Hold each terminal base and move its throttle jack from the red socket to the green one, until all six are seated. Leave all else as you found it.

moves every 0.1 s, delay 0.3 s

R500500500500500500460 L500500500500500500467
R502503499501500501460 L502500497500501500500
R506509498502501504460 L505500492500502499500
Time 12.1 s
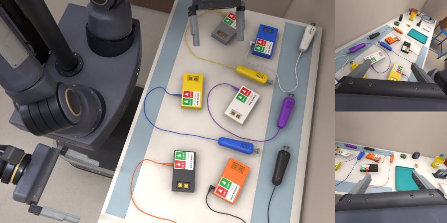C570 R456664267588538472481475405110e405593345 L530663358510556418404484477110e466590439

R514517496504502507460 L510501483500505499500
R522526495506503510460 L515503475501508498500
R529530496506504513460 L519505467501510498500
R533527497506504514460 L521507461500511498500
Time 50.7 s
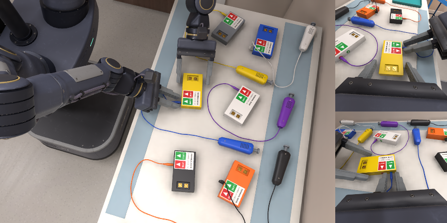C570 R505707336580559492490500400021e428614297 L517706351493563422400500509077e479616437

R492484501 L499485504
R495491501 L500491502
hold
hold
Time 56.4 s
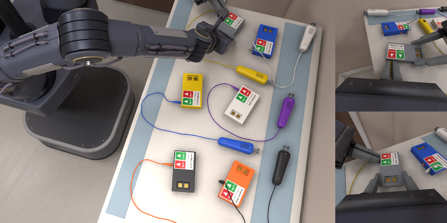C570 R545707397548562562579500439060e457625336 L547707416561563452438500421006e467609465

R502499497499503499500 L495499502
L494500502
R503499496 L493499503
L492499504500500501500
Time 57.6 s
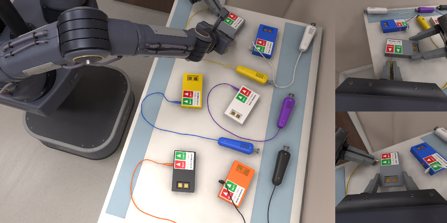C570 R545707397549562561579499438060e457625337 L542708417562563452439500421006e465607465

R499499500
hold
hold
L500499498
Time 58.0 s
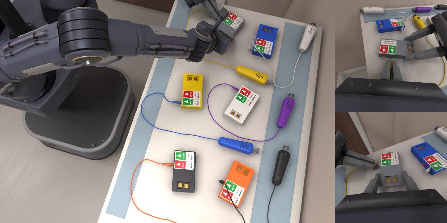C570 R545707397548562562579500439060e457625336 L540707414562563452439500421005e465606462

L501499497
L503499497
R498499500500499500500 L504499496
R496499502501498501500 L504499495
R495499503501497501500 L505499494
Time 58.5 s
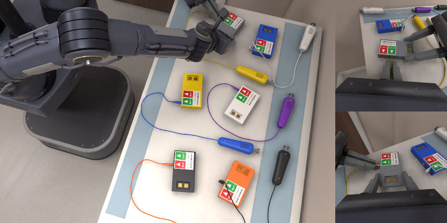C570 R545707397548562561579500438060e457625337 L541708413562563452439500421005e466606461

R494499504501496501500 L507499493499500499500
R493499505 L507498493
R491499507502495502500 L507498494
hold
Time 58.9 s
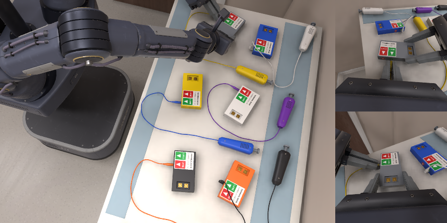C570 R545707397548562561579500438060e457625336 L543708411561563452439500421006e467607461

R492499507501496501500 L503498497
R494499506501497501500 L501498499500499499500
R496500504501498501500 L499498499
R498500502501499500500 L499498499
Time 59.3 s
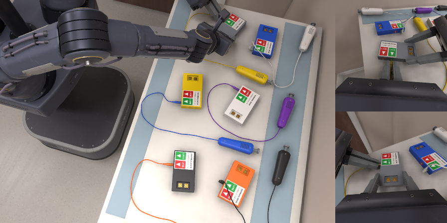C570 R545707396549562561578499438060e457625336 L543708411561563452439500421006e467607461

R498500501500500500500
hold
hold
R497500502501499501500 L500498498499501500500
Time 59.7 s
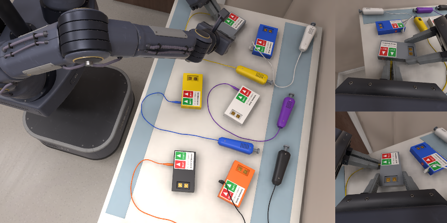C570 R545707397549562561579499438060e457625336 L543708412562563453439500421006e467606460

R495500504501498501500 L501497497499501499500
R494499505501497501500 L503497496
R493499506501495501500 L505497494
R491499507 L506497494
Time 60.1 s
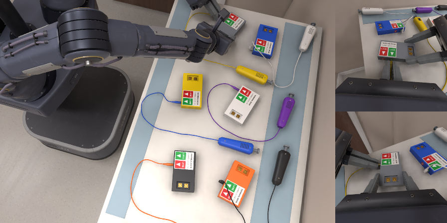C570 R545707397549562561579500438060e457625336 L543708412561563452438500421006e467607461

R490500509502494502500 L506497494
R491500507
L504497496
R493499506501497501500 L501497498
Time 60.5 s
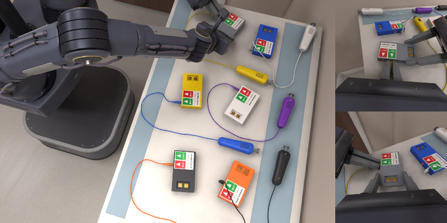C570 R545707397548562561579499439060e457625336 L544708411561564452438500421006e467607461

R496499504501498501500 L499497500
R498500502500499500500 L499498500
R500500500500501500500 L498498499500501500500
R500500499500501500500 L498498499
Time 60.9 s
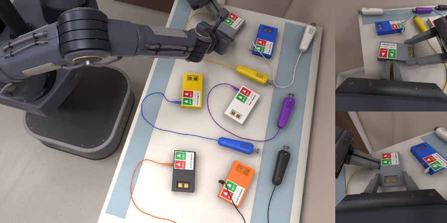C570 R544706397548562562579500439060e457625336 L543707411561563452439500421005e467607461

hold
hold
R500500499500501500518 L498498499499500499515
hold
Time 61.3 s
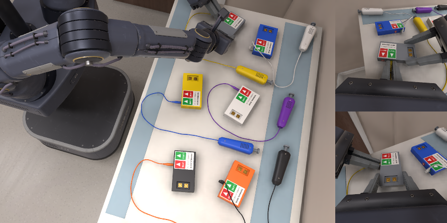C570 R544706398548562562579500439060e457625336 L544707411561563452438500421005e467607461

L498498499500500500500
hold
hold
hold
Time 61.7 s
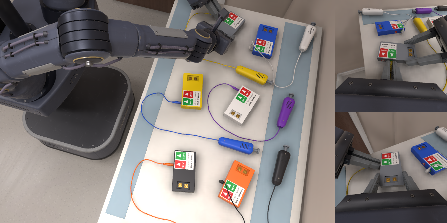C570 R545707397548562562579501438072e457625336 L543707411561563452438500421016e467607461

R498497499 L498497500
R498493498 L497494501
R498487497 L495488503
R497480496 L493481504
R499476491500499499500 L495475502
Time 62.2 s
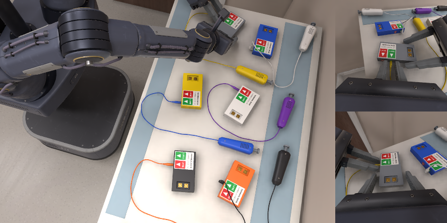C570 R545706397548562562578500438078e456624336 L543707411561563452438500421020e466606462

R503473484 L499472496500499500500
R509474476500498500500 L507474487500498500500
R513478469500497500500 L514479479500497500500e504505504
R516483465500497500500 L518483477500497500500e511510506
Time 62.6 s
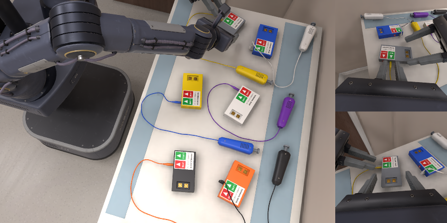C570 R544699395548562562579500439078e454620336 L541700413561563452438500421020e460603466

R514486469500497500500 L516487479500497500500e514511504
R510489477 L512490484e511509502
R505493485500499500500 L507493490500499499500e507506500
R502495492500499500500 L503495495
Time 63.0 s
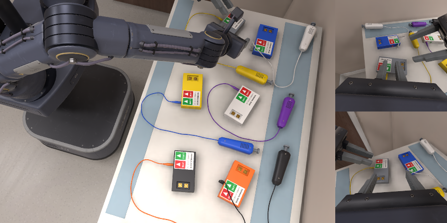C570 R550689381546562564581500442078e453620332 L548690404563563455442500419020e462605469

hold
R500499499
hold
hold
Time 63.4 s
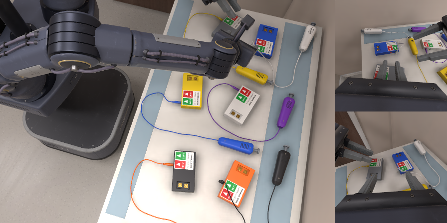C570 R553687376544562565582500443078e454621331 L551688401564563456443500418020e463607469

B501497500
B502487500
B505473500
B508460500
